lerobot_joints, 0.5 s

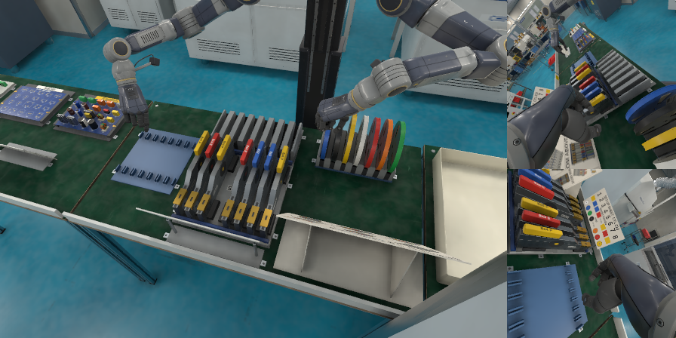R joints 90 59 -71 75 86 -75 -73, 443 -499 1012, 13 -13 -98, 71 71 0, 16, tips 15 25 124, 15 68 125, 6 43 74, -10 40 66, -21 39 59. L joints 59 73 -92 113 96 -65 -40, 363 98 1063, 0 -1 -100, 0 100 -1, 16, tips 15 -25 124, 15 -69 126, 6 -43 74, -10 -40 66, -21 -39 59. Torso joints 709. Base. Camera 1004 116 1716, -55 -23 -80, -30 95 -7
{"right_j1.pos": 89.6, "right_j2.pos": 58.9, "right_j3.pos": -70.9, "right_j4.pos": 74.8, "right_j5.pos": 86.1, "right_j6.pos": -75.3, "right_j7.pos": -73.3, "right_grip.pos": 16, "right_thumb_x.pos": 14.6, "right_thumb_y.pos": 25.2, "right_thumb_z.pos": 123.9, "right_index_x.pos": 15.2, "right_index_y.pos": 68.5, "right_index_z.pos": 125.3, "right_middle_x.pos": 6.2, "right_middle_y.pos": 43.3, "right_middle_z.pos": 74.3, "right_ring_x.pos": -10.1, "right_ring_y.pos": 40.4, "right_ring_z.pos": 66.0, "right_little_x.pos": -21.2, "right_little_y.pos": 39.1, "right_little_z.pos": 59.4, "left_j1.pos": 59.0, "left_j2.pos": 72.8, "left_j3.pos": -92.4, "left_j4.pos": 113.1, "left_j5.pos": 96.5, "left_j6.pos": -64.6, "left_j7.pos": -40.4, "left_grip.pos": 16, "left_thumb_x.pos": 14.8, "left_thumb_y.pos": -25.2, "left_thumb_z.pos": 124.4, "left_index_x.pos": 14.8, "left_index_y.pos": -68.8, "left_index_z.pos": 125.5, "left_middle_x.pos": 6.1, "left_middle_y.pos": -43.1, "left_middle_z.pos": 73.8, "left_ring_x.pos": -9.9, "left_ring_y.pos": -40.0, "left_ring_z.pos": 65.9, "left_little_x.pos": -21.0, "left_little_y.pos": -39.0, "left_little_z.pos": 59.2, "t1.pos": 709.1, "forward.pos": 0.0, "left.pos": 0.0, "turn_left.pos": 0.0}

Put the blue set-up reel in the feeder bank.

{"right_j1.pos": 88.2, "right_j2.pos": 59.1, "right_j3.pos": -70.8, "right_j4.pos": 73.4, "right_j5.pos": 86.0, "right_j6.pos": -74.8, "right_j7.pos": -73.2, "right_grip.pos": 16, "right_thumb_x.pos": 14.7, "right_thumb_y.pos": 25.0, "right_thumb_z.pos": 123.9, "right_index_x.pos": 15.1, "right_index_y.pos": 67.4, "right_index_z.pos": 125.2, "right_middle_x.pos": 6.1, "right_middle_y.pos": 43.5, "right_middle_z.pos": 74.5, "right_ring_x.pos": -10.1, "right_ring_y.pos": 40.3, "right_ring_z.pos": 65.2, "right_little_x.pos": -21.3, "right_little_y.pos": 39.3, "right_little_z.pos": 59.3, "left_j1.pos": 58.1, "left_j2.pos": 72.6, "left_j3.pos": -92.3, "left_j4.pos": 111.3, "left_j5.pos": 96.9, "left_j6.pos": -64.8, "left_j7.pos": -41.2, "left_grip.pos": 16, "left_thumb_x.pos": 14.7, "left_thumb_y.pos": -25.5, "left_thumb_z.pos": 124.4, "left_index_x.pos": 14.5, "left_index_y.pos": -68.7, "left_index_z.pos": 125.5, "left_middle_x.pos": 5.9, "left_middle_y.pos": -43.5, "left_middle_z.pos": 73.5, "left_ring_x.pos": -9.9, "left_ring_y.pos": -39.9, "left_ring_z.pos": 65.7, "left_little_x.pos": -21.0, "left_little_y.pos": -39.1, "left_little_z.pos": 58.7, "t1.pos": 709.1, "forward.pos": -95.8, "left.pos": 4.5, "turn_left.pos": -0.3}
